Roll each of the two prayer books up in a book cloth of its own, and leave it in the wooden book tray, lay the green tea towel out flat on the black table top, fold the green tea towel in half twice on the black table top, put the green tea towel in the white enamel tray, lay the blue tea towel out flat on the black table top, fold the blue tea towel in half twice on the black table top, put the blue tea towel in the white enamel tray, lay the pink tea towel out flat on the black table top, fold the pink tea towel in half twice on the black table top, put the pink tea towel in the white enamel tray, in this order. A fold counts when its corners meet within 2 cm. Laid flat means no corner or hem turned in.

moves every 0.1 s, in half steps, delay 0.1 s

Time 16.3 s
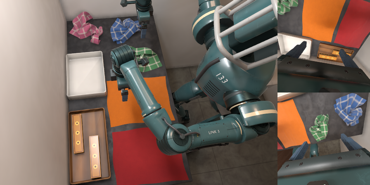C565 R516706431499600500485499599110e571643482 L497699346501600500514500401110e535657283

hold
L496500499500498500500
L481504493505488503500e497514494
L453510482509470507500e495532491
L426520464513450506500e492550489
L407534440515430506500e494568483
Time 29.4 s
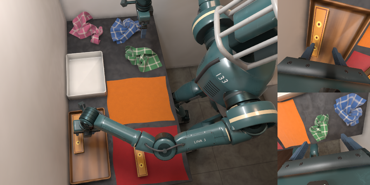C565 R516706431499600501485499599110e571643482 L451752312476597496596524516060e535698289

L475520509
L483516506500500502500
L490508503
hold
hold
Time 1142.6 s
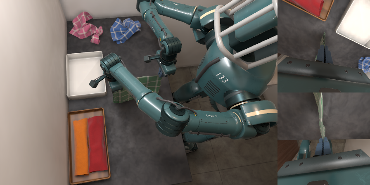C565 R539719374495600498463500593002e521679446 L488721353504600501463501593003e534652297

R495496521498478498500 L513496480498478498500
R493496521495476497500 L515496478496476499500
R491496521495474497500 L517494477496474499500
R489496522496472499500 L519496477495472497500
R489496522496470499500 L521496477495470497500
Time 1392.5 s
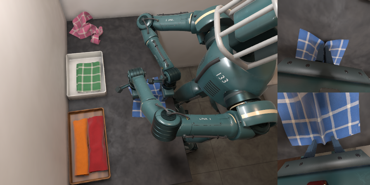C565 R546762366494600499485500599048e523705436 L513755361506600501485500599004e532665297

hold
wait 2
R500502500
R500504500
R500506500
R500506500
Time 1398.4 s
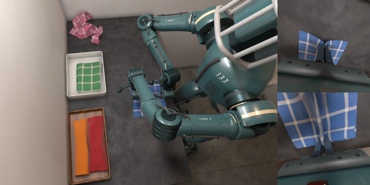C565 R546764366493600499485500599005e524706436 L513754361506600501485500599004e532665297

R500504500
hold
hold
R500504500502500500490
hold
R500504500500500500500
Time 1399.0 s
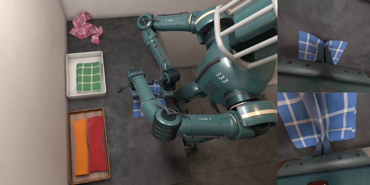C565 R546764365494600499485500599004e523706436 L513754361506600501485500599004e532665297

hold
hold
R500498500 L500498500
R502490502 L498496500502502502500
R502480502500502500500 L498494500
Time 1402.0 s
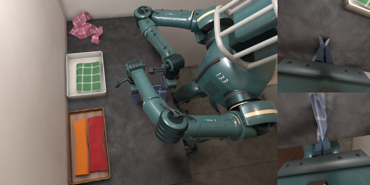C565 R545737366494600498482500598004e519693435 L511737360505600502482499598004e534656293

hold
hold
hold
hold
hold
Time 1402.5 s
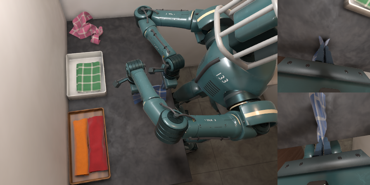C565 R545737366494600498482500598004e519693435 L511738360505600502482499598004e534656293

hold
hold
R496490503502498500500 L498492498498498500500
R494480503502494500500 L497486496498496500500
R496478503 L497484496500494500500
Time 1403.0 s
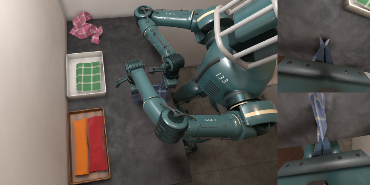C565 R544734366494600499479500598004e518691435 L510736359505600501480500598004e534655293

R498484502500496500500 L497486496500494500500
R497490505500492500500 L499490494498494500500
R497492506500490500500 L499492494498490500500
R497492508498486500500 L501494492498486498500
R495492511498482500500 L502494488498482498500
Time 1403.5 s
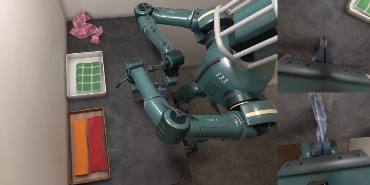C565 R543732368494600498470500595004e519689437 L510733357505600500470502595004e535654292

R494494513496478499500 L504494485498478498500
R494494515496474499500 L504494485498474498500
R492494515496472499500 L506494485496472499500
R490494515496470499500 L508494485496470499500
R490496517495470497500 L510496484496470499500e507482495
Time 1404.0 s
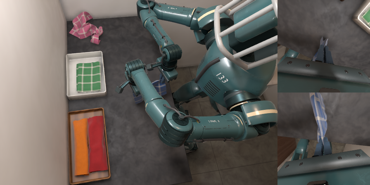C565 R541730372497600493447504585004e522688446 L512731353507600498447505585004e536651289

R490498517495470497500 L510498485495470497500e507482495
R488498516495470497500 L510496484495468497500
R486498514497470496500 L512498484495470497500
R488498514497470496500 L512498486497472496500
R489498512495472497500 L511498488497472496500
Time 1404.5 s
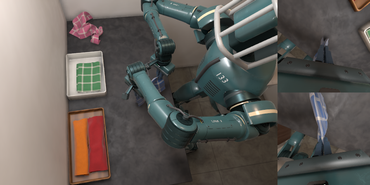C565 R538729376503599490427509568004e526688455 L515731350510599497427509568004e538647288

R489500512495474497500 L513500490495474495500
R489500512497474496500 L517500492495474495500
R491500509497474494500 L521500493497474494500
R495500511497474494500 L523500493497474494500
R497500510495472495500 L527500494497474494500
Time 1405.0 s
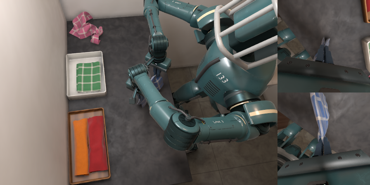C565 R536729379510599488412515546004e529688459 L520731347516599497412516546004e539645286

R499500510495472495500 L530500496497472494500
R501500510497472492500 L534500495497472492500
R501500508499472492500 L536500495497472492500
R503500508499474492500 L536500497499474492500
R505500507497474492500 L534500499499474492500
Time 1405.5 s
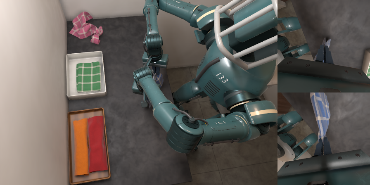C565 R536729382520597490405522522004e531689461 L529731346523597500405522521004e540643284

R503500506497474494500 L534500499499474492500
R503500506499476494500 L534500501499476492500
R505500503499478494500 L533500502499478492500
R506500503499480494500 L531500502499480494500
R505500503501482494500 L527500502501482494500
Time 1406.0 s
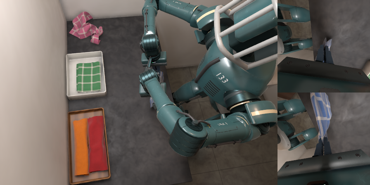C565 R537729383527596493404527502004e530690460 L538731347528596504404528502004e542641282

R503500504501484494500 L523500503501484494500
R502500502499486496500 L516500502499488496500
R502500500500490498500e495494497 L514500500500492498500
L508500501
R500500500
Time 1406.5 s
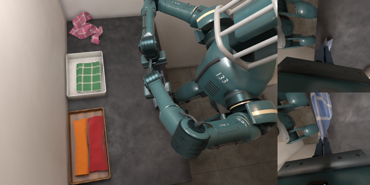C565 R538729383531595497405530492004e529689458 L542731347531595507405531493004e543640280

hold
L500500500500498500500
hold
L500500500500500500500
hold
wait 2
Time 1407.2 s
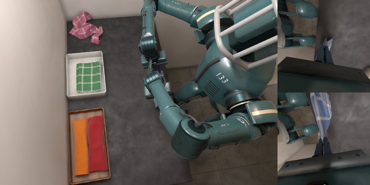C565 R538729383531595497405530493004e529689459 L542731347531595507405531492004e543640280

hold
hold
hold
hold
R510500501499498496500 L512500500500500498500
R520500501499498492500 L523502503501500494500
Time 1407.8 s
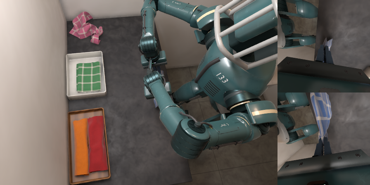C565 R539729383532595497405531492004e529689459 L543731347531595507405532492004e543640280

R529500504501498490500 L531502506501498492500
R533500506501496490500 L537502505501496490500
R539500507501496490500 L543502506501496490500
R543502506500496488500 L547502508503498490500
R545502506502496488500 L549502507502498488500
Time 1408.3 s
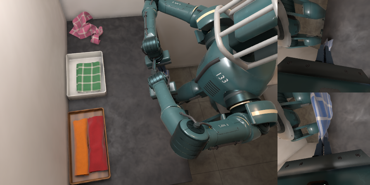C565 R548730385541591498409540489004e530691460 L554731349539592509409540491004e542641280

R545502508502496486500 L549502507502496486500e499498506
R545502506502496486500 L549502507502496486500
R543502506500498488500 L547502506502496488500
R539502505500498488500 L541504504502496488500
R535502505502498488500 L537504505500498488500
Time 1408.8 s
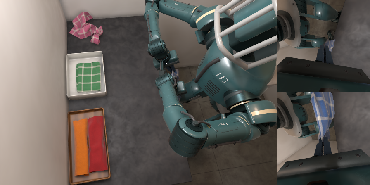C565 R560730387551586501415551488004e532694460 L566732351549586513415551488004e541642281

R527504504503498490500 L531504504501500490500
R521504503501498490500 L523504503501500492500
R516508502501498492500 L516508502501498492500
R512512502501500494500 L512512502501498492500
R510516503501500494500 L510516503501500494500
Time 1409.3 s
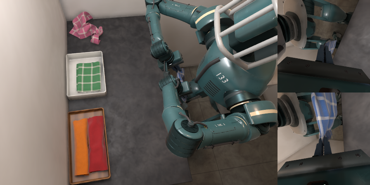C565 R566732387558581503419558487004e532696460 L572734351556581514419558488004e539646282

R510520503501500494500 L508522503501500494500
R508526501499500494500 L508526501
R508530501499500496500 L508530501501500496500
R508530501501500496500 L508532501501500496500
R506532501501500496500 L506532501501500496500
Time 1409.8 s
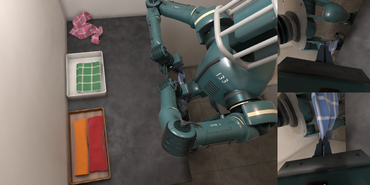C565 R568739388562578503422562488004e534701461 L575741352560579515422562489004e536653284

R506532501499500496500 L506532499499500496500
R506532501499500496500 L506532501499500494500
R504530499501500496500 L504530501
R504528499501500494500 L502528500501500496500
R502524500501500494500 L502524500501500494500
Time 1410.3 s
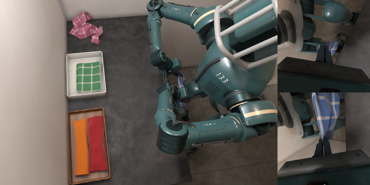C565 R569748388565576504425565488004e536705460 L576749352563576515425565489004e534660286

R502518502 L502520500501500494500
R498514500499500494500 L498516500501500494500
R494512499501500492500 L494512499501500494500
R490512497501500492500 L488510498501500494500
R486510498501500492500e493498493 L485510496501500492500
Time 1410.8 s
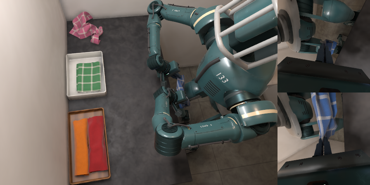C565 R569752388570572504429570489004e537707460 L575753352568572515428569490004e533667285

R482510498501500492500 L481510497501500492500
R477508497501500494500 L477508497501500492500
R475508495501500494500 L475508497501500492500
R473508496501500494500 L475508497501500494500
R475508497501500496500 L475506495499500496500
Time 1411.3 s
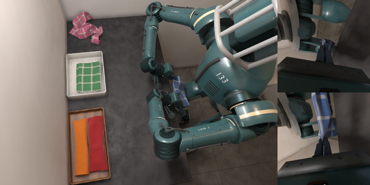C565 R562754387575566505435575490004e535708457 L569756351573566516434575491004e533673283

R475506497502500498500 L475504495
R473504496 L473506496
R471504496 L471506496
R467506494 L467504496
R463506495 L463504495
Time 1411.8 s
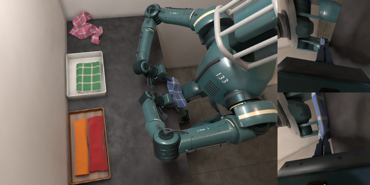C565 R555756386576565505435576490004e533708454 L561757350574566516435575491004e533675283

R461504495 L461504493
R459504494 L461504493
R457504494 L459504494
R455504494 L455504494
R453504494 L453504494
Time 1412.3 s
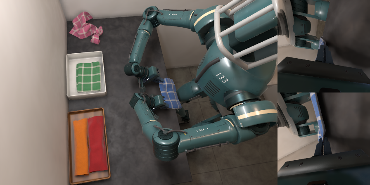C565 R544757384576565505435576490004e530708449 L551758348574566516435575491004e533677284

R453506492 L453504494500500498500
R455504492 L455504492
R455504492 L455504492
R455504494e482490474 L455504494
R455504494e480480474 L457504494
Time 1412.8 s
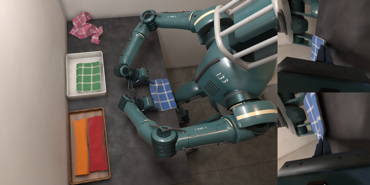C565 R532758382576565505436576490004e526707442 L538759346574565516435576491004e532680287

R457502494e480478472 L459502494
R459502496e484484474 L459502494
R463502495 L463502495
R465502495 L467502494
R469502496 L471502496
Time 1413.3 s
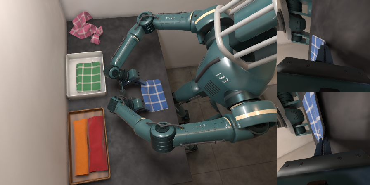C565 R521758381576565505436576490004e522703435 L527760345574565516435576491004e532684292

R475502497e489488481 L473502496
R480502499e490484485 L479502497
R483502496e492488485 L486502498
R492502497 L492502499
R496500501 L498500498
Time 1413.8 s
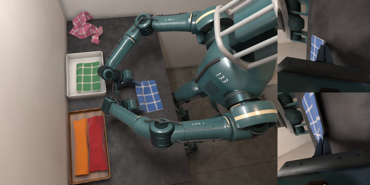C565 R515759380576565505436576490004e520701430 L521760344574565516435576491004e532686295

hold
hold
R498502498 L496502499500498500500
R496504499502500502500 L492502499498498500500
R494504499 L492504499
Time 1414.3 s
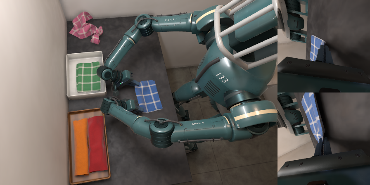C565 R514759380575565505435576490004e520701430 L520761344574565517435575490004e532687296

R492504499 L492506499
R490506499 L492506499
R492506499 L492506499
R494504499 L492504499
R494502499500500500510 L494502499500500500510
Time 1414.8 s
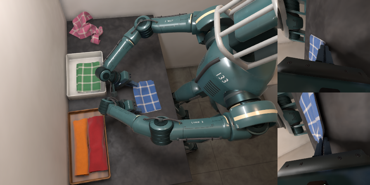C565 R512761379575566506435575491004e520701428 L518762343574566516435575490004e532689298

R496502499500500500505 L498502498500500500506
R498500500500500500508 L500500500500500500506
R500498500500500502500
L498498500500500502503
R500498500498500502500 L498498500
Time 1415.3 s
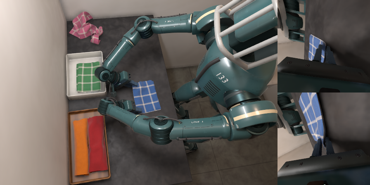C565 R511761379575566506434575491014e519701427 L518762343573566516435575490016e532689298

R498498500498500502503 L498496500500500502500
R496496501 L498496500501500504500
R494496499500500502500 L494498499
R492498497501500504500 L490498497499500504500
R488498498499500504500 L488498498499500504500
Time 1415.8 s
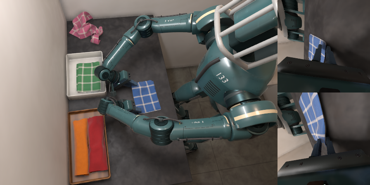C565 R510760379573568505433573490017e519700428 L516761343571568516433573490016e532687298

R486496498499500504500 L486496498499500504500
R484496498499500506500 L484496498499500504500
R482498498499500506500 L482496498499500506500
R482496498499500506500 L481496496499500508500
R481496496499500508500 L483496496499500508500
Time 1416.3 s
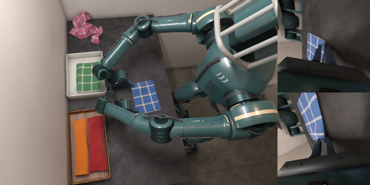C565 R505759379570572504429570489017e519699427 L512760343568572515429569489016e532686299

R483494496499500508500 L486494498499500506500
R488494498499500508500 L488494500499500508500
R490494499499500510500 L488494500499500510503
R492490501498500512500 L490490497498500512500
R492486501498500514503 L494486497498500514500
